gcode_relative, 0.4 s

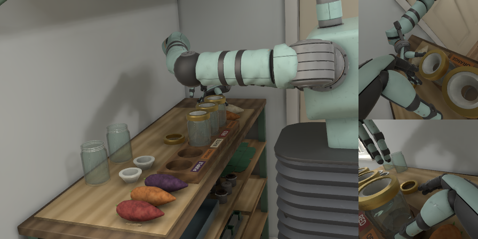R 460 -247 95, -33 80 -50, 92 38 0, 81, tips 13 -9 104, 18 88 105, 3 89 106. L 477 -136 178, 0 0 -100, 18 98 0, 81, tips 13 8 104, 17 -86 105, 3 -86 106. Base. Camera -17 1247 539, 37 -88 -30, -93 -36 -9

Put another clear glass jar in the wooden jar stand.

T1 G91 G1 X25.9 Y-27.0 Z-1.6 A-13.2 B-5.5 C7.3 S80.1
T1 M100 (thumb) -1.0 -0.8 -0.1
T1 M100 (index) 0.6 1.0 -0.6
T2 G91 G1 X56.0 Y71.7 Z1.3 A0.3 B0.0 C11.1 S80.6
